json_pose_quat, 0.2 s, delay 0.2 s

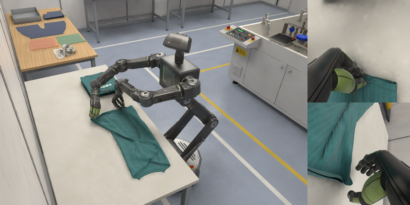R 643 -134 58, 44 0 -90, 0 100 0, 50, tips 15 14 124, 21 79 125, 4 80 125, -13 81 122, -28 82 109. L 404 -170 31, -30 33 -90, -56 70 44, 0, tips 16 -36 126, 22 -49 125, 4 -51 126, -13 -47 122, -27 -49 109. Base. Camera 988 1420 1274, -39 -72 -58, -89 46 2
{"right": {"position": [0.643, -0.134, 0.058], "rotation": [0.225, 0.000, 0.974, 0.000], "gripper": 0.050, "thumb": [0.015, 0.014, 0.124], "index": [0.021, 0.079, 0.125], "middle": [0.004, 0.080, 0.125], "ring": [-0.013, 0.081, 0.122], "little": [-0.028, 0.082, 0.109]}, "left": {"position": [0.404, -0.170, 0.031], "rotation": [0.088, 0.323, -0.918, -0.211], "gripper": 0.000, "thumb": [0.016, -0.036, 0.126], "index": [0.022, -0.049, 0.125], "middle": [0.004, -0.051, 0.126], "ring": [-0.013, -0.047, 0.122], "little": [-0.027, -0.049, 0.109]}, "base": [0.000, 0.000, 0.000]}

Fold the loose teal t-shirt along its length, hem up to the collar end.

{"right": {"position": [0.643, -0.134, 0.056], "rotation": [0.229, 0.000, 0.974, -0.002], "ring": [-0.013, 0.080, 0.122]}, "left": {"position": [0.405, -0.170, 0.029], "rotation": [0.087, 0.324, -0.918, -0.210], "thumb": [0.017, -0.059, 0.117], "index": [0.020, -0.038, 0.121], "middle": [0.004, -0.044, 0.123], "little": [-0.027, -0.050, 0.109]}}
